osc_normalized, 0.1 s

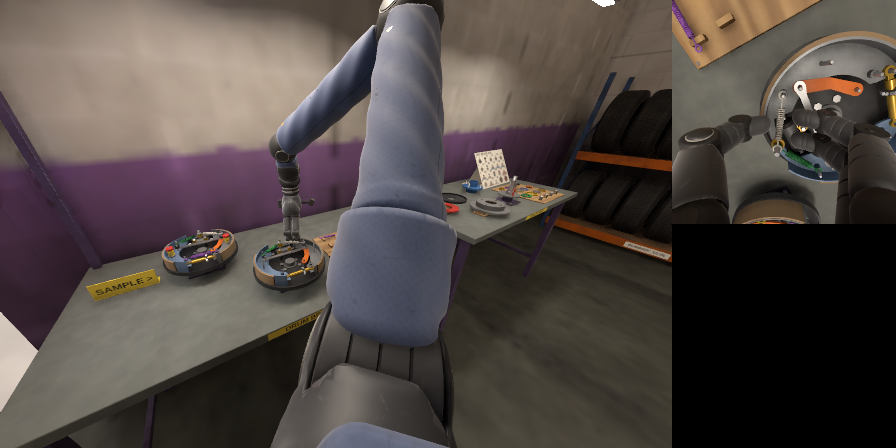R 423 -807 127, 0 0 -100, -28 96 0, 24, tips 0 -28 167, 15 19 160, -15 19 160. Base. Head -76 27. Camera 77 -98 576, 22 -86 -46, -97 -24 0

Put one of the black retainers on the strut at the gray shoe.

[-0.117, -0.108, 0.001, 0.006, -0.002, 0.119, 0.75, 0.000, 0.005, -0.010, 0.000, 0.000, 0.000, 0.000, 0.000, 0.000, 0.000, 0.000, 0.000, 0.000, 0.000]
